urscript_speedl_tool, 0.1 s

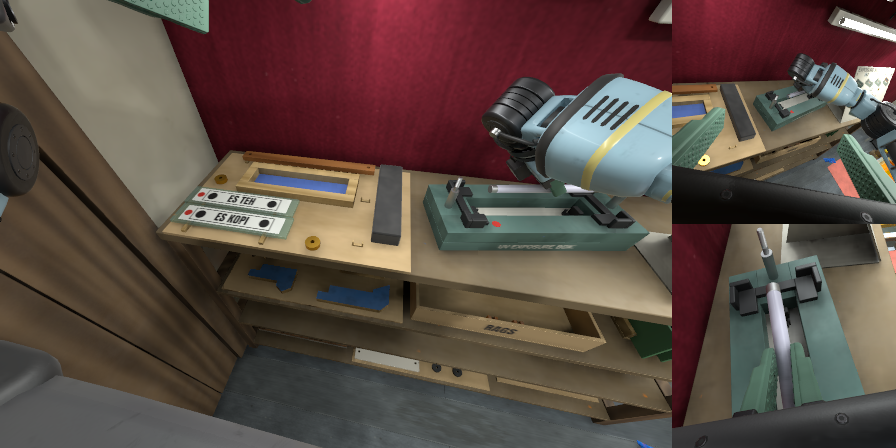R 429 309 390, 72 69 -1, 0 -1 -100, 14. L -60 13 181, 71 42 57, 68 -21 -70, 110. Base. Camera 425, 0 73 68, 100 0 0

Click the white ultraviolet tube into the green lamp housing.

speedl(in_tool([0.000, 0.000, 0.000, 0.00, 0.00, 0.00]), a=5) # right
rq_move(235) # right
speedl(in_tool([0.000, 0.000, 0.000, 0.00, 0.00, 0.00]), a=5) # left
rq_move(0) # left
set_base([0.000, 0.000, 0.00])
